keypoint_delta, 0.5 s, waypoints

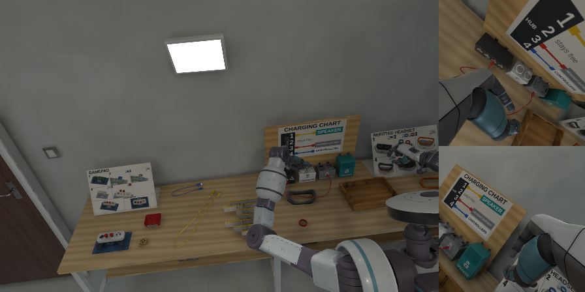R 849 1113 1312, -22 81 55, -36 -59 72, 8, tips 21 38 153, 24 78 155, 9 54 92. L 375 1119 1315, 92 40 -1, 33 -77 -55, 8, tips 21 -38 153, 23 -78 155, 9 -54 93. Base. Camera 2186, -7 57 82, 99 12 0

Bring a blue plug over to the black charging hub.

R488493504398471458417481458t501499500i500499500m500501499 L500500500502497498499504503t500500500i500499500m500500500 B500500500
